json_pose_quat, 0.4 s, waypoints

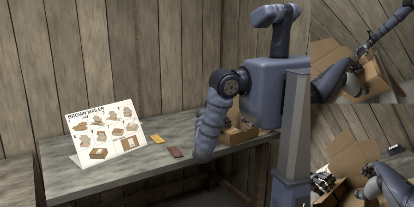R 513 -171 890, -4 97 -23, 93 12 34, 49, tips 15 15 124, 21 78 125, 4 79 125, -12 79 122, -29 80 109. L 438 13 890, 15 -38 -91, -34 85 -41, 46, tips 15 -16 125, 21 -77 126, 4 -77 125, -13 -78 122, -28 -79 110. Base. Camera -893 744 1522, 93 -22 -30, -24 -97 -4
{"right": {"position": [0.513, -0.171, 0.890], "rotation": [0.364, -0.436, -0.654, -0.500], "gripper": 0.049, "thumb": [0.015, 0.015, 0.124], "index": [0.021, 0.078, 0.125], "middle": [0.004, 0.079, 0.125], "ring": [-0.012, 0.079, 0.122], "little": [-0.029, 0.080, 0.109]}, "left": {"position": [0.438, 0.013, 0.890], "rotation": [0.040, -0.184, 0.960, -0.206], "gripper": 0.046, "thumb": [0.015, -0.016, 0.125], "index": [0.021, -0.077, 0.126], "middle": [0.004, -0.077, 0.125], "ring": [-0.013, -0.078, 0.122], "little": [-0.028, -0.079, 0.110]}, "base": [0.000, 0.000, 0.000]}

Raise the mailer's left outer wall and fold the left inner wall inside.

{"right": {"position": [0.513, -0.171, 0.877], "rotation": [0.371, -0.438, -0.650, -0.498], "gripper": 0.056, "thumb": [0.006, 0.007, 0.123], "middle": [0.004, 0.080, 0.125], "ring": [-0.017, 0.078, 0.122], "little": [-0.026, 0.082, 0.109]}, "left": {"position": [0.443, 0.010, 0.882], "rotation": [0.034, -0.186, 0.964, -0.189], "gripper": 0.059, "thumb": [0.015, -0.010, 0.125], "index": [0.021, -0.083, 0.126], "middle": [0.004, -0.085, 0.125], "ring": [-0.013, -0.084, 0.122], "little": [-0.027, -0.085, 0.110]}}
